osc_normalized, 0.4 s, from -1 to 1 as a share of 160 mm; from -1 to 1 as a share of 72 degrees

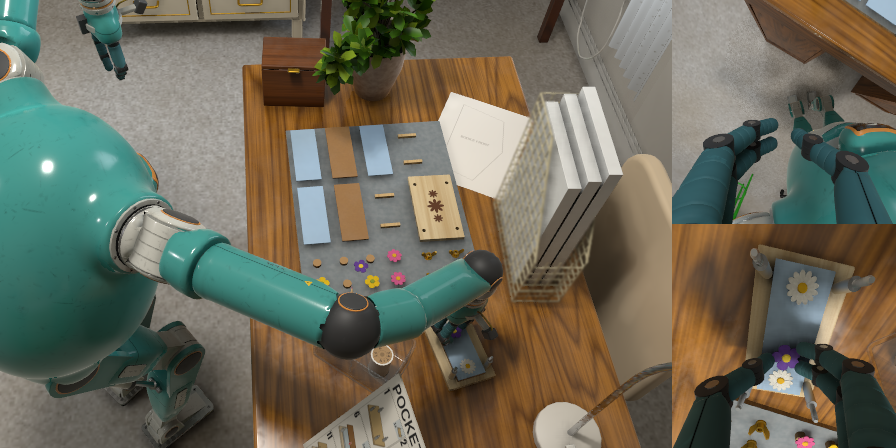R 437 -607 35, 0 -1 -100, -97 23 -1, 22, tips 0 -19 145, 12 21 146, -12 19 146. L 253 149 321, 0 1 -100, -26 -97 0, 14, tips 0 16 146, 12 -14 147, -12 -14 147. Base. Camera -173 -789 1271, 42 35 -84, 70 -71 5

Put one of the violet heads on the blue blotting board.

[0.000, 0.000, 0.000, 0.000, 0.000, 0.000, 0.51, 0.000, -0.064, 0.015, 0.000, 0.054, 0.008, 0.000, 0.059, 0.007, 0.000, 0.000, 0.000, 0.000, 0.000, 0.000, 0.77, 0.000, 0.000, 0.000, 0.000, 0.000, 0.000, 0.000, 0.000, 0.000, 0.000, 0.000, 0.000]
